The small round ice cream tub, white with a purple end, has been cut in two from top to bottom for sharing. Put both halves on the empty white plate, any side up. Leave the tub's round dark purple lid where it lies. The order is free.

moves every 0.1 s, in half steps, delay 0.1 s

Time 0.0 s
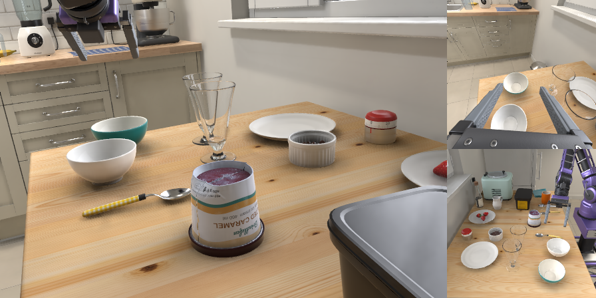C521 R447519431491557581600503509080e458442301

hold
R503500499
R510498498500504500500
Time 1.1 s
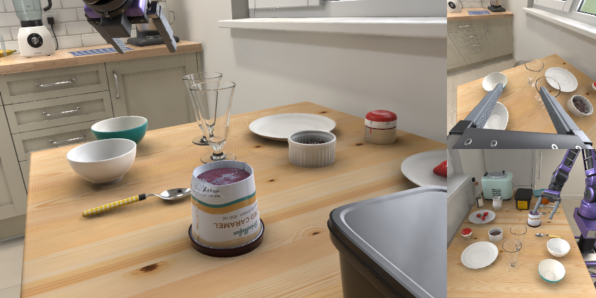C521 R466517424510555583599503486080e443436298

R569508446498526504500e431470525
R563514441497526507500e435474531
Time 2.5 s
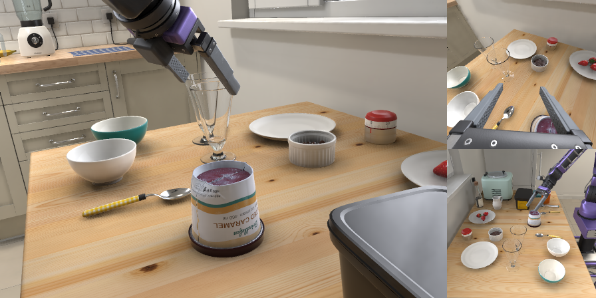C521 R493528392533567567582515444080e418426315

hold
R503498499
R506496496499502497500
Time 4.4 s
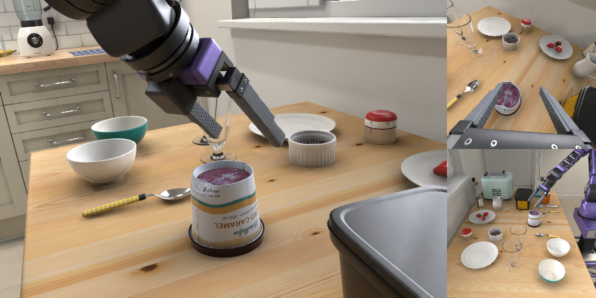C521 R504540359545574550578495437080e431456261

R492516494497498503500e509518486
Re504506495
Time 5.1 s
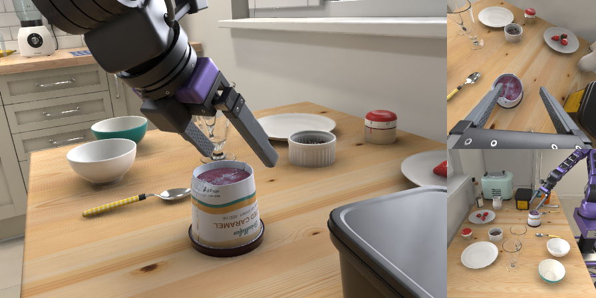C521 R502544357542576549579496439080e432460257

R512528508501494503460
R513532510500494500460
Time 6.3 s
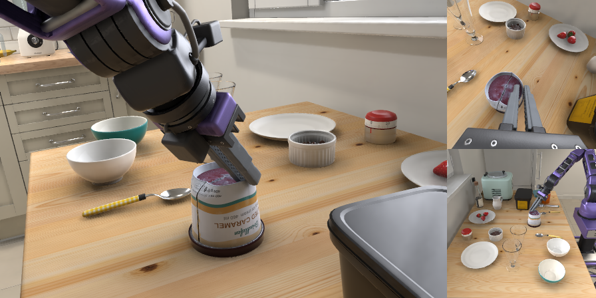C521 R505552359539576551582497442009e441463259

hold
R500502500499500502497
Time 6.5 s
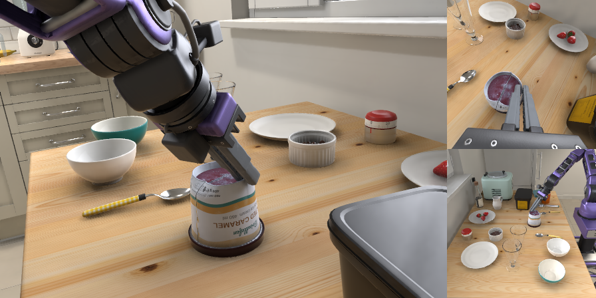C521 R505552359539576551582497443005e441463259

hold
hold
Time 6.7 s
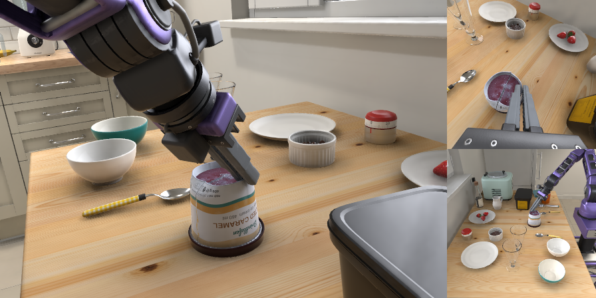C521 R505552359539577551582497442004e441463259

R500502500500500500504
hold
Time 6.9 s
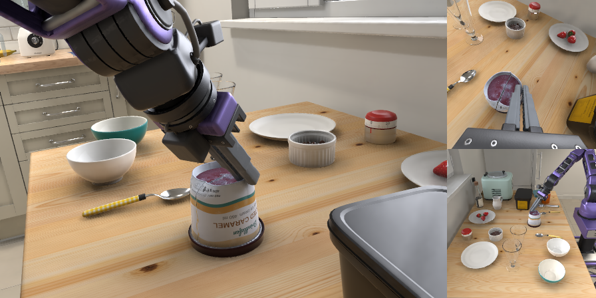C521 R505552359539577551582497442004e441463259

hold
hold
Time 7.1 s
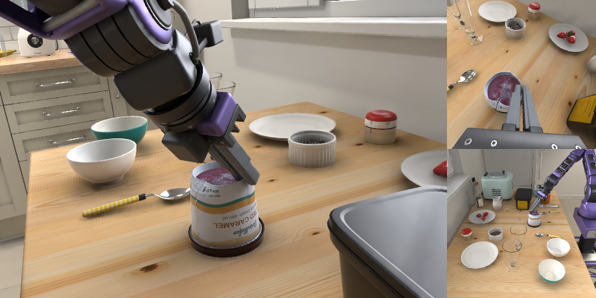C521 R505552359539577551582497442004e441463259

hold
R501482498
R503464497
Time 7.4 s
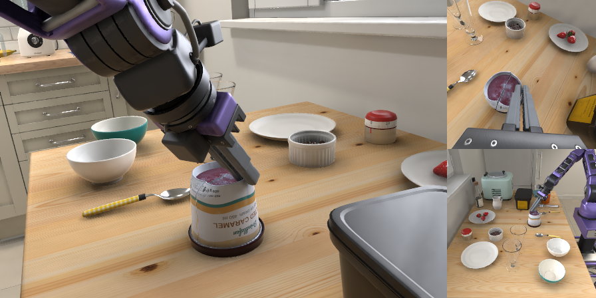C521 R505552359539577551582497442004e441463259

R507454494
R509454491
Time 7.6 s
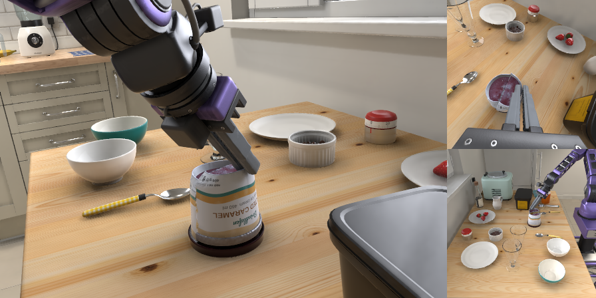C521 R505548359539577551582497442004e439462259

R505470494
hold
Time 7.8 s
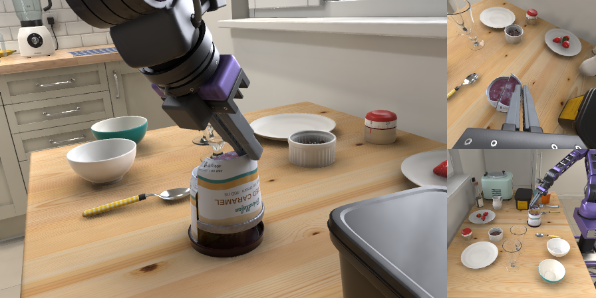C521 R506543358539577551582497442004e436462257

R500498500
hold
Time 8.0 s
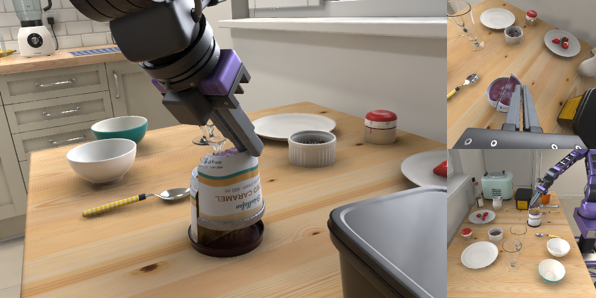C521 R506543358539577551582497442004e436463257

R505498503
R527490513
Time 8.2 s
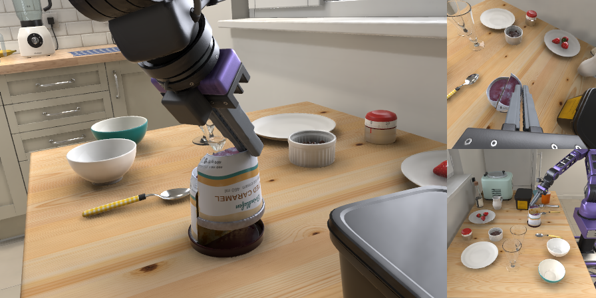C521 R506543358539577551582497442004e436463257

R554480525
R573474543
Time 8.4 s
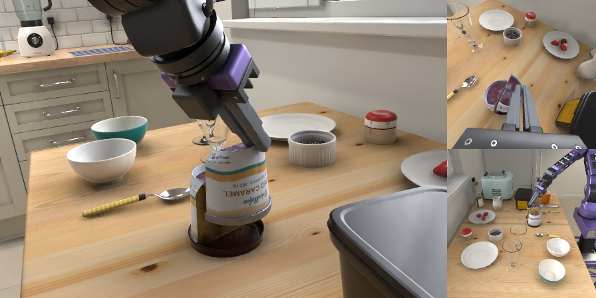C521 R510541360539577551582497442004e438463257

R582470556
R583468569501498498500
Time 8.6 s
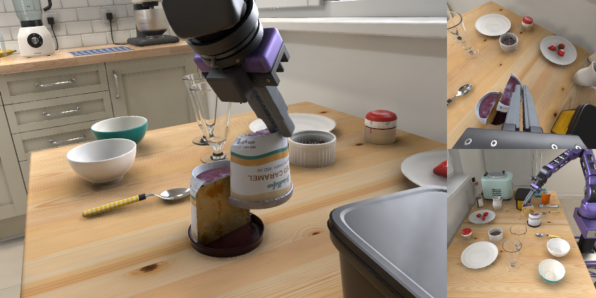C521 R519538365538577551582497443004e445463261

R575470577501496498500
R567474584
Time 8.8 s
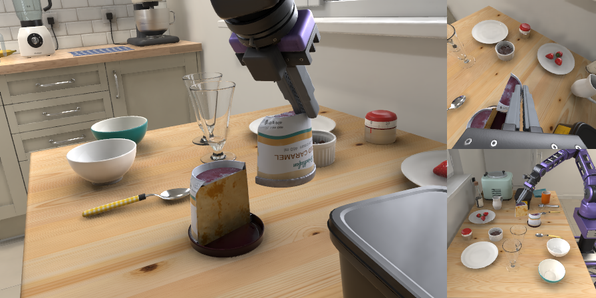C521 R527535373538577552583497444004e455464266

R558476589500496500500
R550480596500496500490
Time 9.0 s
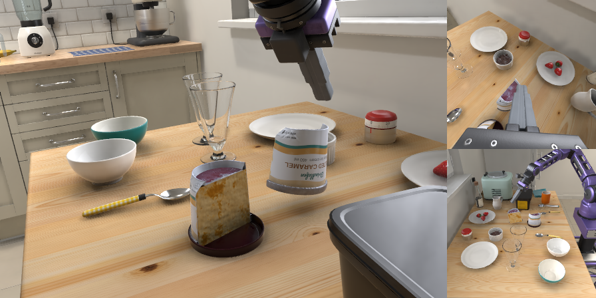C521 R534532382537577552583497445000e463464274

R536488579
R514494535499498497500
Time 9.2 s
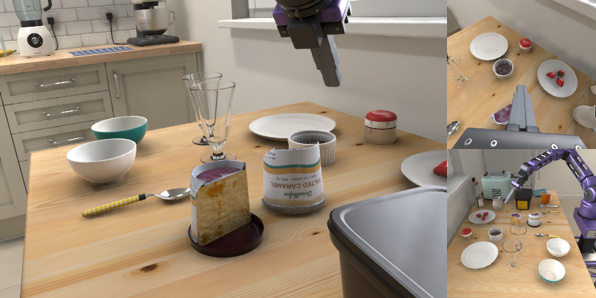C521 R539530393536577553584498446000e471466282

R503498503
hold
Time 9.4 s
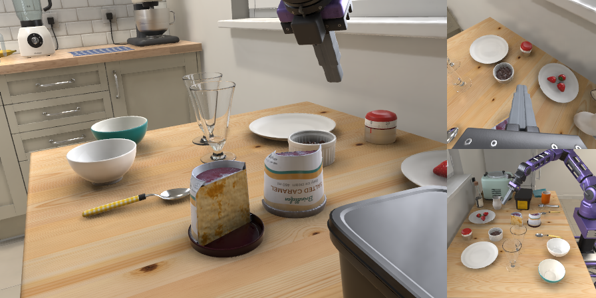C521 R540530395536577553585497447000e474466286

hold
R481504489500510500540
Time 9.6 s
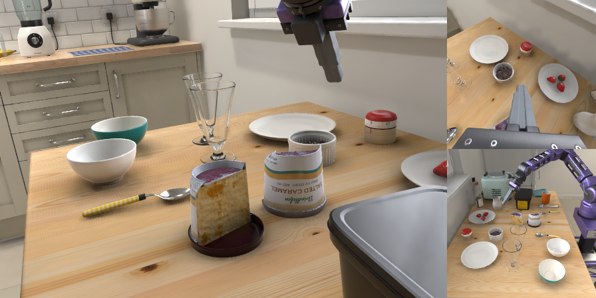C521 R540530395536577553585496447000e474466286

R463510476501524498540
R454514470503538499540
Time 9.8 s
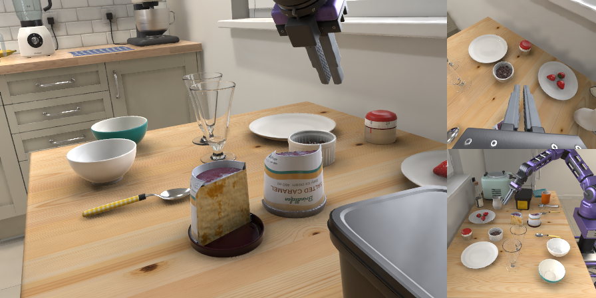C521 R538531393539577551582496442015e472463286

R461516471503546499540
R463518474503550499500
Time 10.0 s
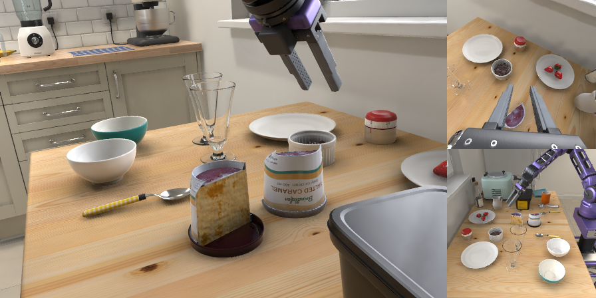C521 R533532390547576545572497431043e464453289

R467518476503554499500e443434580
R472520474503554497500e474466556
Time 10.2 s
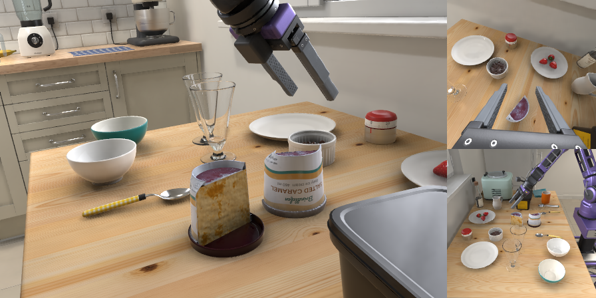C521 R530534388553575539562496421062e456442298

R474520475505554498500e495484544
R475522477505554498500
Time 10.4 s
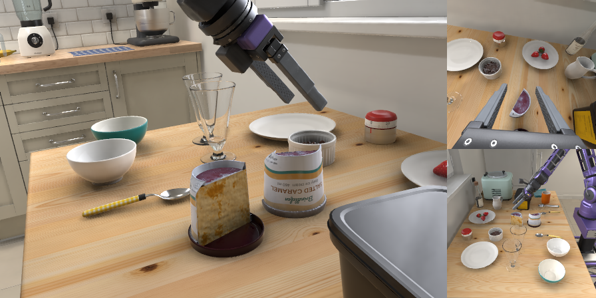C521 R526537384562574525540497409062e452438305

R473526477503552497500
R473534477503544499500
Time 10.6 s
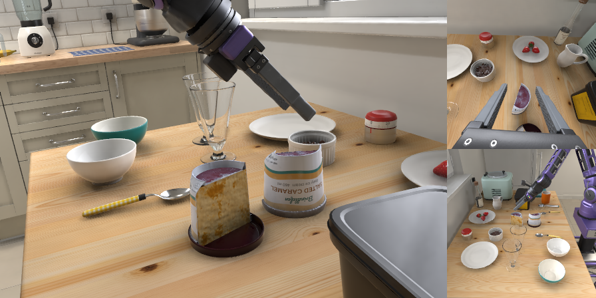C521 R523539382567573514522499402062e453437309

R477536478501534498500
R484524486500520500500
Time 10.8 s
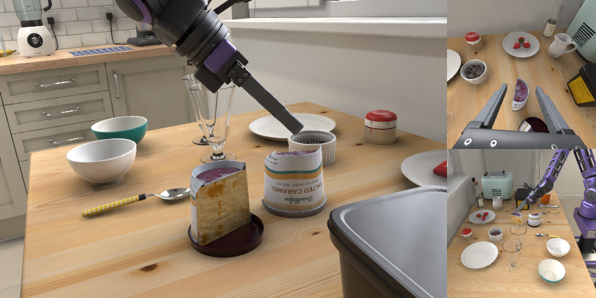C521 R521543379569573505507500400062e456438312

R494508495500506500500
hold
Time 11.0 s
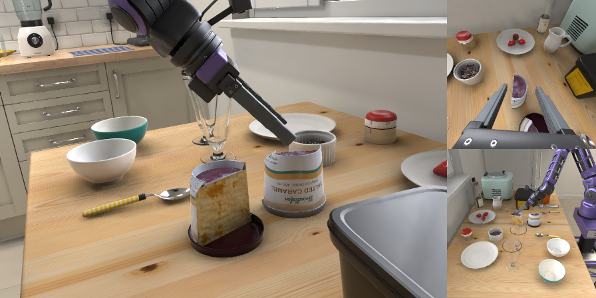C521 R519545378569573501501500400062e459440314

hold
R505530503500500500494
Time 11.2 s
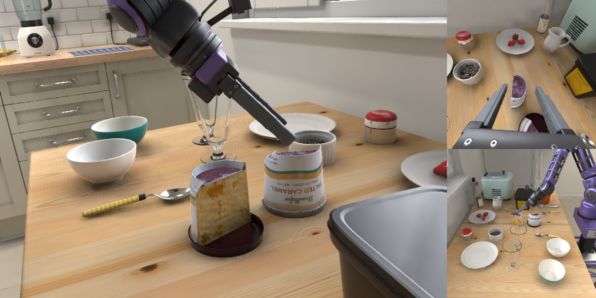C521 R519545378569572501501500400062e459440314

R511558505502500501500
R517564506501500503494
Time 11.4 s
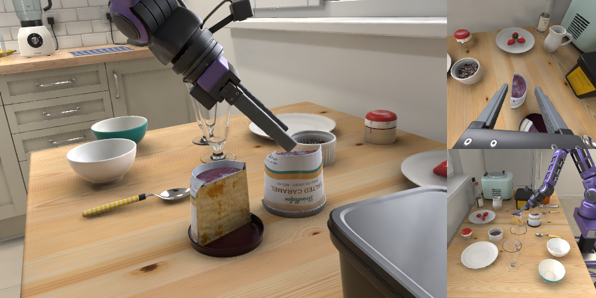C521 R520547378569572501501500400058e462442315

R519554502500498500493
R515542500
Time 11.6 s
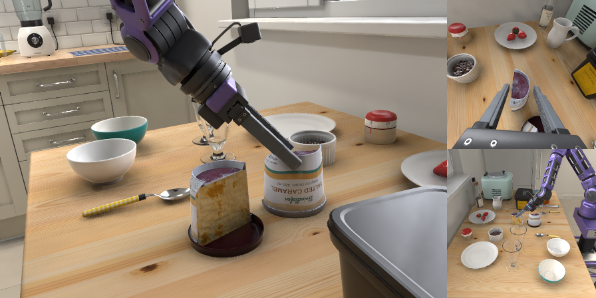C521 R522556379568573501501500400049e469447315

R510530498500500500500
R504514500
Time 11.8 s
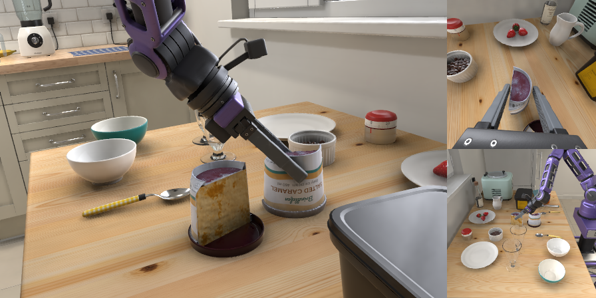C521 R524560379569573501502500400049e473451315

hold
hold
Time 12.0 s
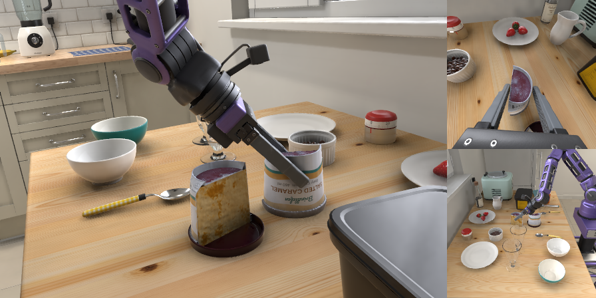C521 R524561379569573501502500400049e475453316

R500500500500500500494
hold
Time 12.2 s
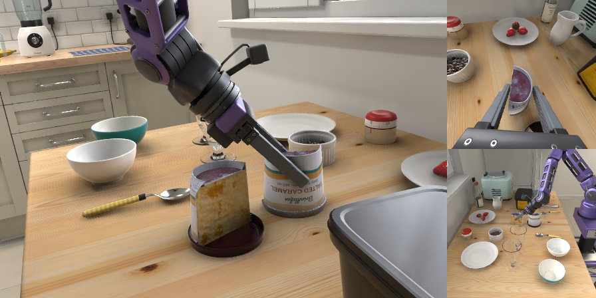C521 R524561379569573501502500400049e475453316

R500500500500500500494
hold
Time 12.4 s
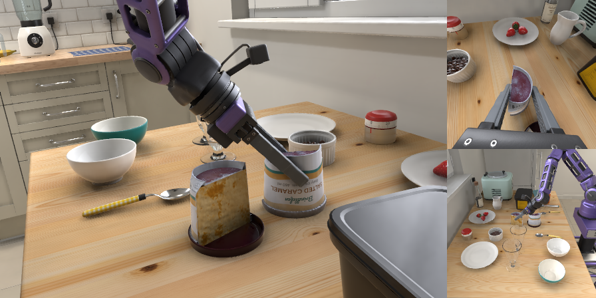C521 R524561379569573501502500400043e475453316

R500500500500500500494
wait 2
R500478500e478478501
